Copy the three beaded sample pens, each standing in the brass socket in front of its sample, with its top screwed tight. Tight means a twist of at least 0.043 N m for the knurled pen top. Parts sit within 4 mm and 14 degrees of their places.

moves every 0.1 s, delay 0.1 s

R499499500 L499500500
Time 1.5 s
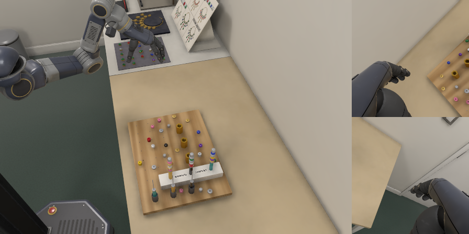C548 R474664267500600500600500504096t515488623i521606624m504606625r487607622l472604602e389660253 L470663467500600500400500496096t515512623i521394624m504394625r487393622l472396602e410677487

R499497500 L499497500
R499491501e501492500 L499491500e500492500
R498483501e500484500 L499483501e500484500
R498477500e501479500 L498477501e501479500
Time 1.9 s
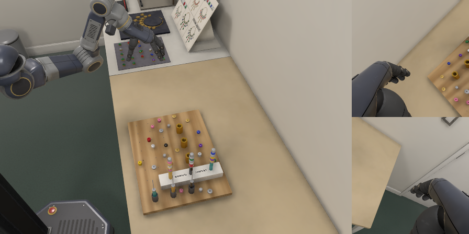C548 R474661267500600500600500504096t515488623i521606624m504606625r487607622l472604602e389659253 L470660467500600500400500496096t515512623i521394624m504394625r487393622l472396602e410675487

R498476500e502478500 L498476501e502478500
R499479501e502480501 L499479500e501480499
R500480501e502481501 L499481500e500481499
R499479500e501479500 L499479500e500479500
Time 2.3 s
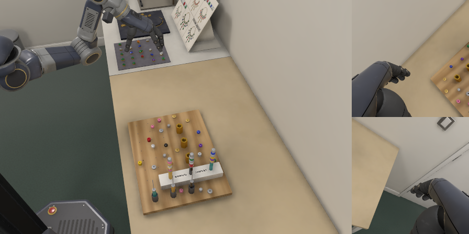C548 R474650267500600500600500504096t515488623i521606624m504606625r487607622l472604602e389647253 L470649467500600500400500496096t515512623i521394624m504394625r487393622l472396602e411664487

R498479500e501480500 L499480501e500480500
R498479500e501481500 L498480501e500481500
R499481501e501482500 L498482500e500482499
R499487501e499484500 L499487500e498486499
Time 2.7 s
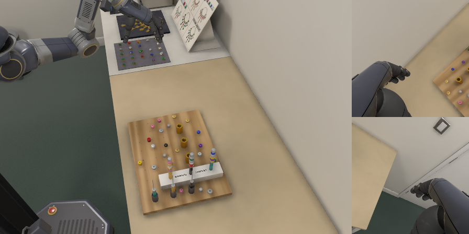C548 R474641267500600500600500504096t515488623i521606624m504606625r487607622l472604602e389638253 L470640467500600500400500496096t515512623i521394624m504394625r487393622l472396602e411655487

R499495500 L499494500
R499499500
hold
hold
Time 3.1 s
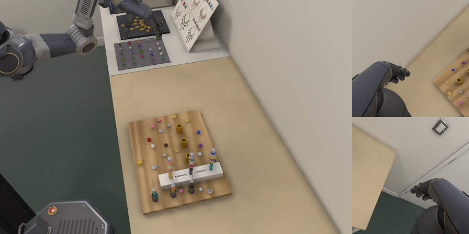C548 R474640267500600500600500504096t515488623i521606624m504606625r487607622l472604602e389636253 L470639467500600500400500496096t515512623i521394624m504394625r487393622l472396602e410653487

hold
hold
B503507504
B507520512
B512533520
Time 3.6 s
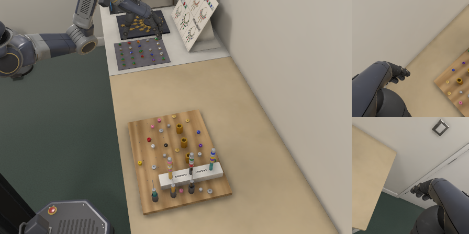C548 R475640268500600501600500505096t515488623i521606624m504606625r487607622l472604602e390636254 L470638467500600500400500495096t515512623i521394624m504394625r487393622l472396602e410653488

B515543526
B518551530
B519555532
B518554531
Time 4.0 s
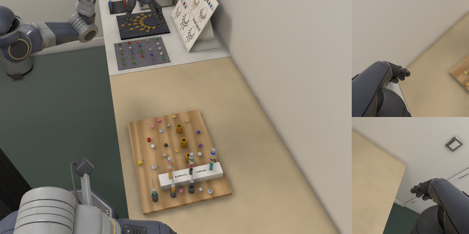C548 R489640298500600500599500512096t515488623i521606624m504606625r487607622l472604602e405636276 L469639497499600500401499487096t515512623i521394624m504394625r487393622l472396602e406653511

B517549529
B514541525
B511531519
L499498496 B506518511
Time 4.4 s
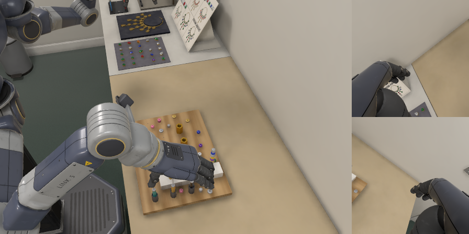C548 R501639334500600500598500521096t515488623i521606624m504606625r487607622l472604602e419636304 L463639530500600500402500479096t515512623i521394624m504394625r487393622l472396602e401653538

hold
hold
hold
hold
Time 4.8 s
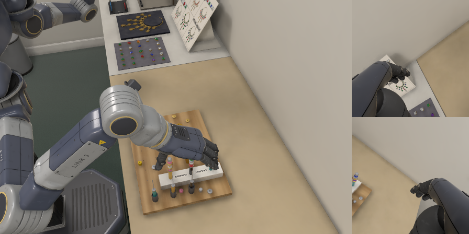C548 R503639340500600500597500523096t515488623i521606624m504606625r487607622l472604602e422636310 L461639536500600500403500477096t515512623i521394624m504394625r487393622l472396602e399653544

hold
hold
hold
hold
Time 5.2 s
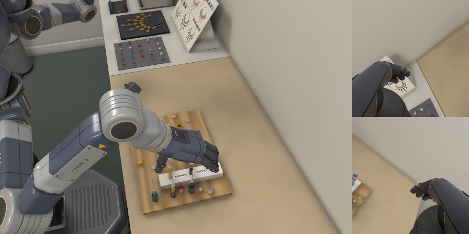C548 R504639341500600500597500523096t515488623i521606624m504606625r487607622l472604602e422636310 L462639536500600500403500477096t515512623i521394624m504394625r487393622l472396602e399653544

hold
hold
Ri498500500m500487500r500495501
Ri496500500m500461491r500472499l501485506
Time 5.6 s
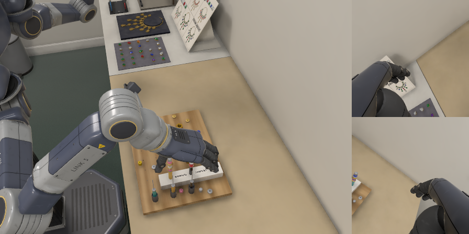C548 R503640340500600500597500523096t515488623i521606624m504606625r487607622l472604602e422636310 L462639535500600500403500477096t515512623i521394624m504394625r487393622l472396602e399653544

Ri495500500m501443468r501440477l505454502 L499500501
Rm502453453r502441452l507436478
Ri498500500m502476459r504465447l506452454
Rm501494478r502491466l504479458
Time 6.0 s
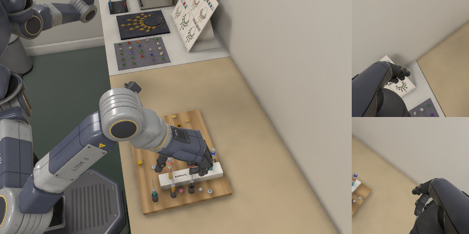C548 R503640340500600500597500523074t515488623i516605624m505550597r488549601l475559604e422636310 L462639536500600500403500477096t515512623i521394624m504394625r487393622l472396602e399653544

Rl501499476
Rl501500496
R499500502500501499500t500506501i499494501r500500499l501501497
R498502504501503498500t500512501i499489501
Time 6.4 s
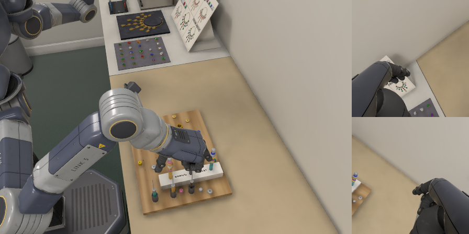C548 R503639340500600500597500523072t515488623i516605624m506544575r490540567l479538562e422636310 L462639536500600500403500477096t515512623i521394624m504394625r487393622l472396602e399653544

R497503505502506497500t500512501i500488501
R496504506502507498500t500511499i500487494
R495506509502509500500t500511493i500487488
R495510513502514500500t500513485i501487483
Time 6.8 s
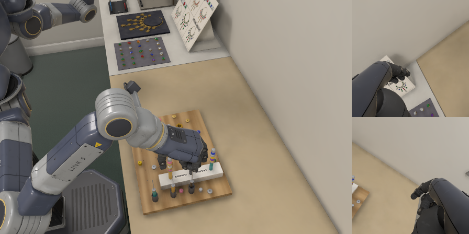C548 R503641342503600502599497515051t515501624i515591624m506544575r490540566l479539560e421639310 L462639536500600500403500477096t515512623i521394624m504394625r487393622l472396602e399653544

R494513517503517500500t500511484i501490488
R493515519503518500500t501510488i502490494
R493517519503519499500t501512495i501490499e503504502
R492521520503519499500i500495500e503505502
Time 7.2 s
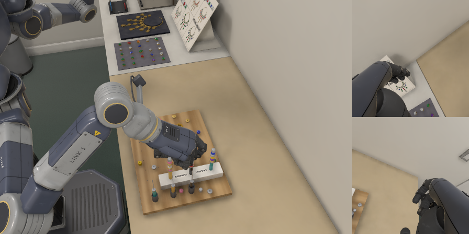C548 R500647349504600506600497491028t516516608i516575608m506544575r490540566l479539560e421642310 L462639536500600500403500477096t515512623i521394624m504394625r487393622l472396602e399653544

R492524520504519499500t500503500i500495500
R493526519504518499500
R494527517503516499500t500499500
R494527516502514499500t501502500
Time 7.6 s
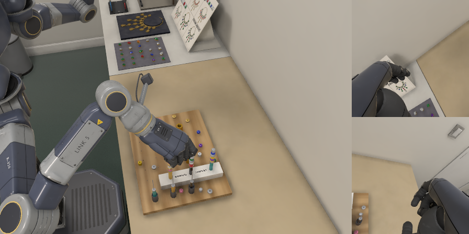C548 R497659359508599510591496460018t516523607i517567608m506544574r490540566l479539560e423647313 L462639536500600500403500477096t515512623i521394624m504394625r487393622l472396602e399653544

R494528514502512500500t501504500e507512507
R495530512501509500500t500501499i500498499e504511505
R495531510501507499500t500501500i500500499
R496531509501505499500t500501500
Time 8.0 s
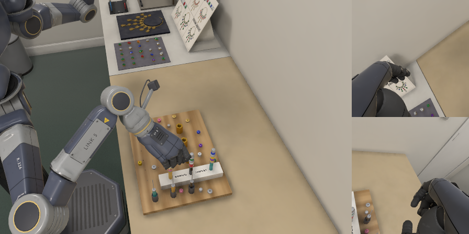C548 R496671364510599510584497446014t517526607i517567608m506544574r490540566l479539560e425652315 L462639536500600500403500477096t515512623i521394624m504394625r487393622l472396602e399653544

R497530508500504500500i500501500
R497528506
R497526505500501500500e495512503
R498524503e494510501
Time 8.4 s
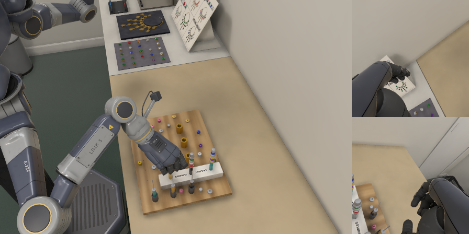C548 R495684368512599510580497441014t517527607i517567607m506544574r490540566l479539560e424660317 L462639536500600500403500477096t515512623i521394624m504394625r487393622l472396602e399653544

R498521502e495510502
R498515502e496508501
R499510502
R499509501
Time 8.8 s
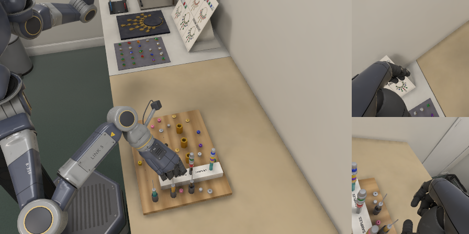C548 R494694369512599510580497440014t517527607i517567607m506544574r490540566l479539560e422664318 L462639536500600500403500477096t515512623i521394624m504394625r487393622l472396602e399653544

R499506501
R499502500
hold
hold
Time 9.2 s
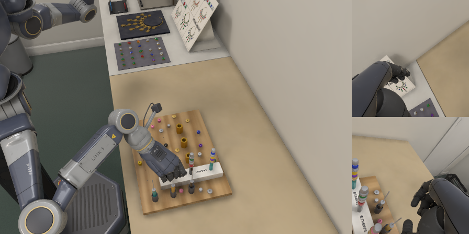C548 R494697370512599510580497440014t517527607i517567607m506544574r490540566l479539560e421665319 L462639536500600500403500477096t515512623i521394624m504394625r487393622l472396602e399653544

hold
hold
R498499500
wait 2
R499500500501495500500
R499500500501488500500
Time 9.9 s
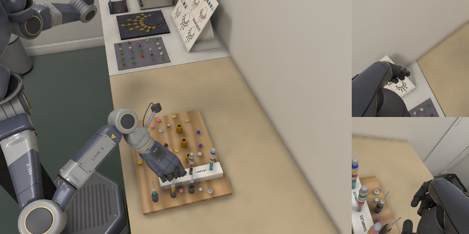C548 R494697370512599511581497441014t517527607i517567607m506544574r490540566l479539560e421665318 L462639536500600500403500477096t515512623i521394624m504394625r487393622l472396602e399653544

R500500499500478500500e481493488
R501500499500469500500
R501501499500463500500e474486485
R501503500501460499500
